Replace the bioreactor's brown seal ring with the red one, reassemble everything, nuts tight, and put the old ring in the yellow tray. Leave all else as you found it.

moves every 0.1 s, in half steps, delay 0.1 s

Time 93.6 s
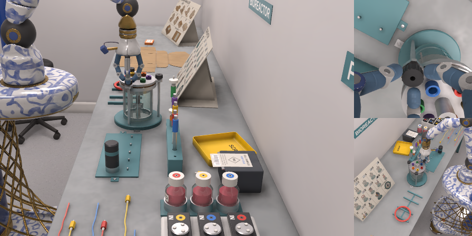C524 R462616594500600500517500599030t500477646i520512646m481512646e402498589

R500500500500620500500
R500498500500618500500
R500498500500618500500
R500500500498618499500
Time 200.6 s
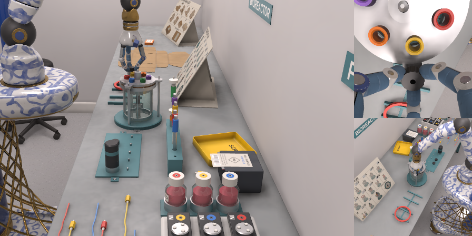C524 R459616631500600500400500498021t500481646i517508646m485510646e406501601

R502498501500424500500
R502500501502458501500
hold
hold
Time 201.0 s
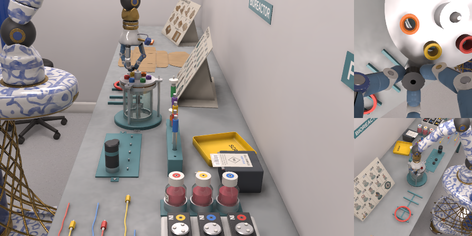C524 R460616631499600500407500463021t500481646i517508646m485510646e407501599

hold
R500480500500508500500
R496460495500518500500i483492491m512490493
R479444480498550499500
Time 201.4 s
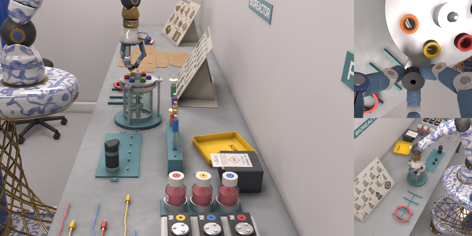C524 R459612631500600500405500469021t500481646i517508646m485509646e404500598

R463438461498582499500t500509496i488495494m508493496
R454456437500600500500i488494494m509493495
R449484418500606500500t500511495i486492493m511493494
R455512408500608500500t500512495i485491492m514492493
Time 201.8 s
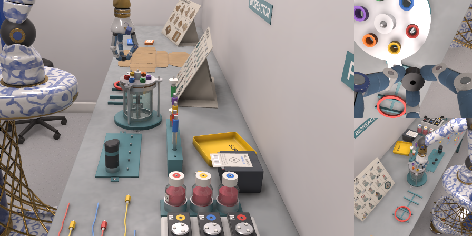C524 R451604619501600500406500535021t500481646i516509646m484509646e389494592

R463532406499608502500t500513494i485490491m514491492
R476548408499608502500
R484556414499608502500
R492562416499608502500
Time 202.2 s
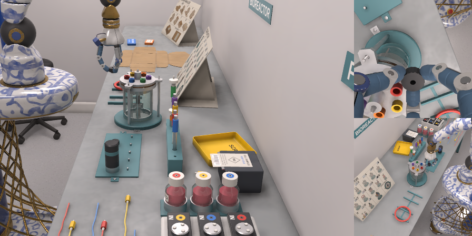C524 R445613599500600501460499592021t500481646i516509646m484509646e388494589

R500568418497606501500
R508572425497606501500e571520503
R512576430498608499500e581528504
R517578433498608499500e589538500
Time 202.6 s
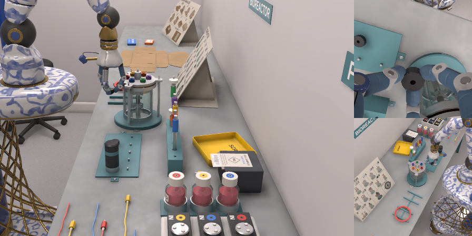C524 R447628583500600501537499593021t500481646i516509646m484509646e402498589

R519582437498608499500
R523586446498606499500
R522590455498604499500
R519586469498596499500
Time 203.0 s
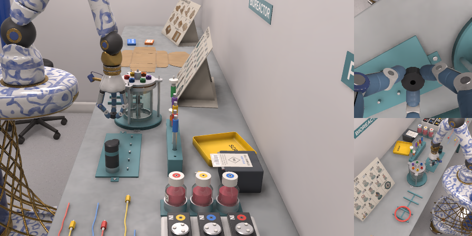C524 R452647571500600501592500539021t500481646i516509646m484509646e423510586

R513576482498580499500
R506556494498550499500
R503534499499520497500
R499516502501504498500
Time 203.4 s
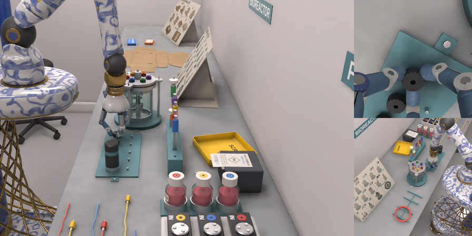C524 R453660568500600500600500499021t500481646i516508646m484509646e433520583

Rt500508496i489495495m509494495
Rt500510496i487494494m510493495
Rt500511495i486492493m512492494
R500500500500500500500t500512495i484491492m513490493
hold
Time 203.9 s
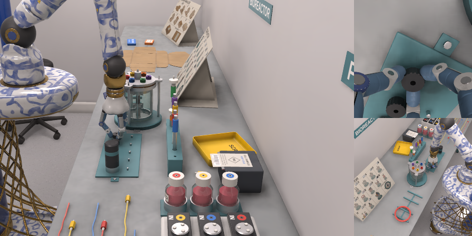C524 R453660568500600500600500499021t500481646i516509646m484509646e433520582

hold
Rt501513494
R500500500500500500500
hold
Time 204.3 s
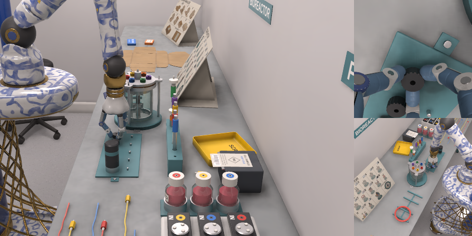C524 R453660568500600500600500498021t500481646i516509646m484509646e433520582

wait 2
Rt500512495i486492493m513492493
Rt500506498i493496497m507496497
Rt500499500i500500501m500500501
Ri501500500m499500500
Rt500498500i501501500m498501500
Ri501501499m498501499
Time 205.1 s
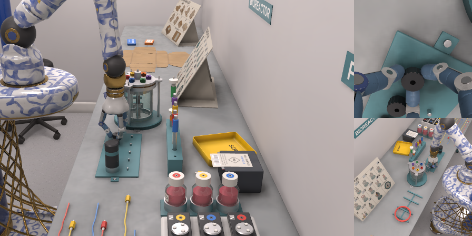C524 R453660568500600500600500497025t500479646i518510647m483510646e433520582

Rt500497500i502501500m498501500
Ri502501500m498501500
Ri502501500
Ri502501500m498501500
hold
